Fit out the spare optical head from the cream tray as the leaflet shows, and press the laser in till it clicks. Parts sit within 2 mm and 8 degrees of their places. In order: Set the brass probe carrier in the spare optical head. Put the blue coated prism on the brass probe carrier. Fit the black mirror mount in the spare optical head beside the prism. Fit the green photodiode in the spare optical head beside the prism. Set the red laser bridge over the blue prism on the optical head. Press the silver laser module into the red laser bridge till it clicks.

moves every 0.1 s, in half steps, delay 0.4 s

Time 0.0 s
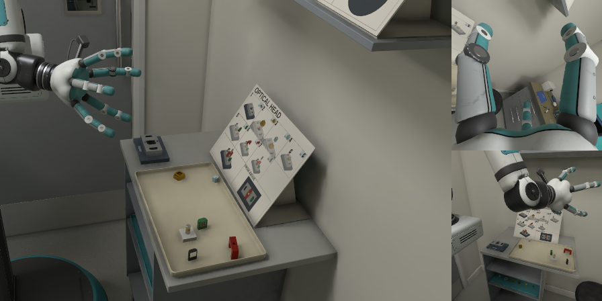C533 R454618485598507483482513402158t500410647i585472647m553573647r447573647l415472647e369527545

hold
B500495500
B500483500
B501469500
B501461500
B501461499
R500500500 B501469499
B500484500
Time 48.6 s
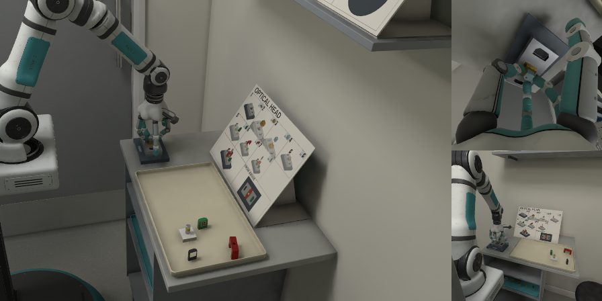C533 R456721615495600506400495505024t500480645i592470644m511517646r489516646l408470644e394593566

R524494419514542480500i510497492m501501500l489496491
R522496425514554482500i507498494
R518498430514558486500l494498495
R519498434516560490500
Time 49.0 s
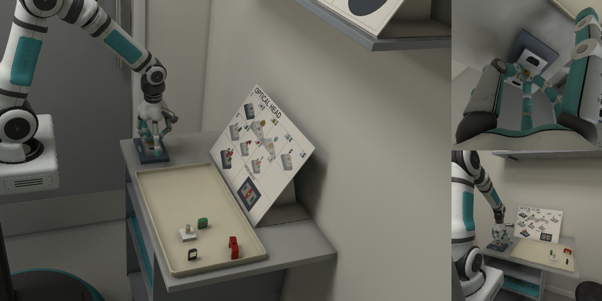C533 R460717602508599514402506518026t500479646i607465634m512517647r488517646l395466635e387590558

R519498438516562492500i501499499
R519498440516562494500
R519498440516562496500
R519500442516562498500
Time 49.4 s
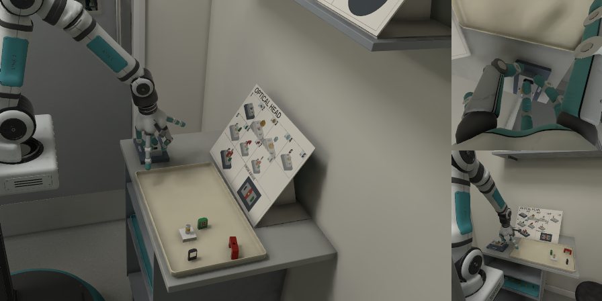C533 R465716589523596517417510554027t500478647i612464630m513518647r487517647l387463629e380588551

R519500444516562498500
R517500444516562500500
R517498444518562502500
R519500444518562502500
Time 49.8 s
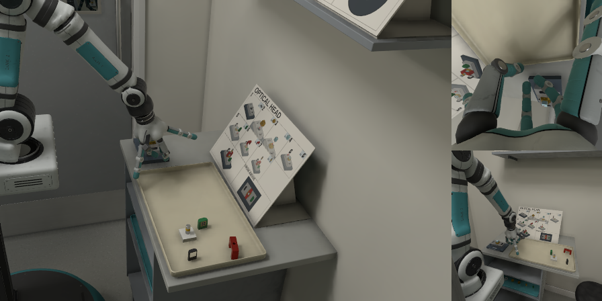C533 R469716576534593516451503587027t500478647i613463629m513518647r487517647l387463629e377587549

R519500444518562504500
R519500444520562504500
R519500444520562504500
R519500446518562502500
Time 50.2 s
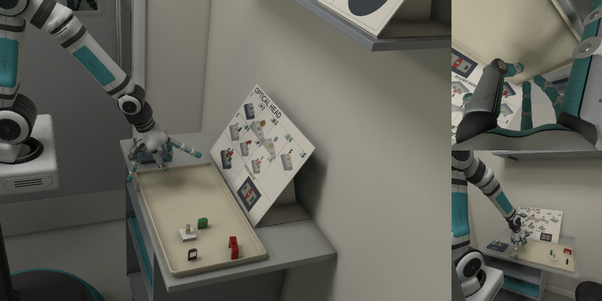C533 R473716564540591511497490599027t500478647i613463629m513518647r487517647l387463629e377587548

R517500446518562502500
R517500446520562502500
R519500444522562500500
R519500444520560500500
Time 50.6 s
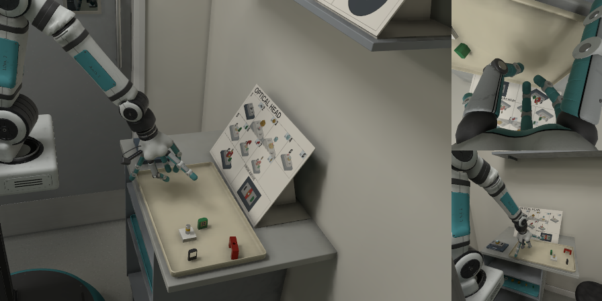C533 R478716551542591505542476587027t500478647i613463629m513518647r487517647l387463629e380587546

R519500446520560500500
R519500446520562500500
R517500444520562502500
R519500444522562502500
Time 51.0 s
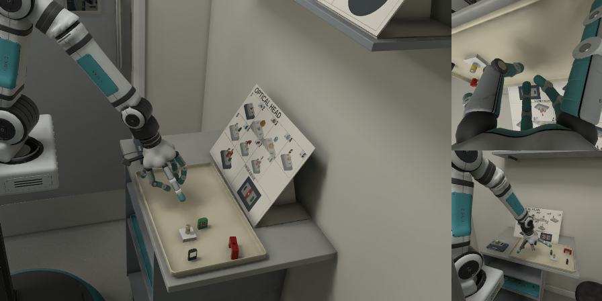C533 R482716539542591500576464554027t500478647i613463629m513518647r487517647l387463629e383588545

R519502444522562504500
R519502442520560506500
R519500442518560508500
R521500442518562510500
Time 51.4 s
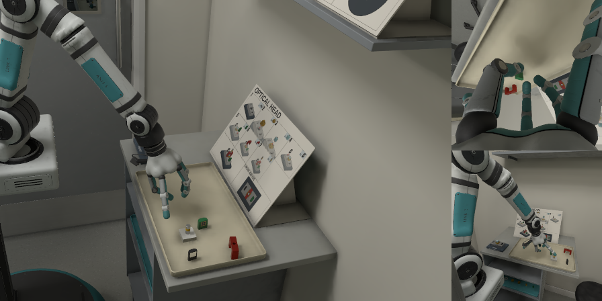C533 R486717527541591496591460508027t500478647i613463629m513518647r487517647l387463629e388589542

R521502442518560512500
R523504437518560512500
R523502435516560516500
R524504431516556520500
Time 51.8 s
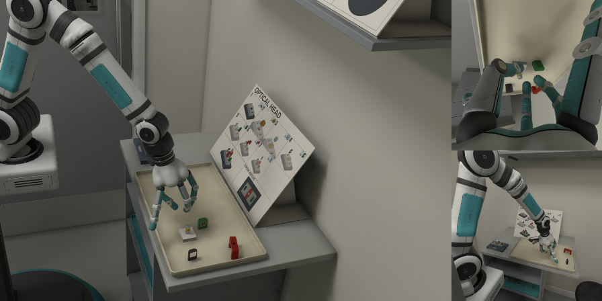C533 R490717515532594493586467460027t500478647i613463629m513518647r487517647l387463629e395592539

R526506427514550522500
R526508425513536524500
R524512431509520524500
R517516452504508516500
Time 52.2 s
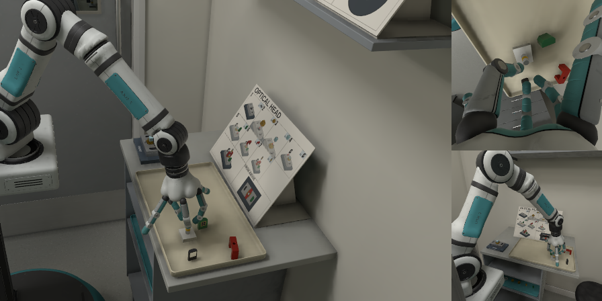C533 R495719500518598494562485423027t500478647i613463629m513518647r487517647l387463629e406597532

R507516474502502506500
R500508490
hold
R498498502
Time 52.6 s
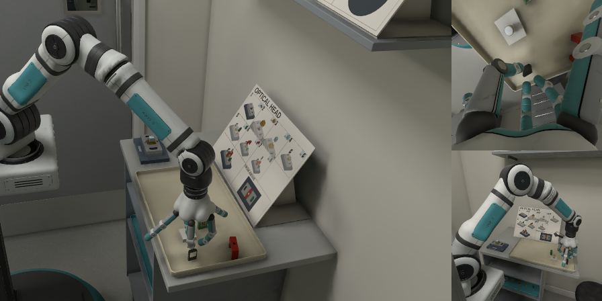C533 R500722486500600500548500412027t500478647i613463629m513518647r487517647l387463629e419608523

hold
hold
hold
hold
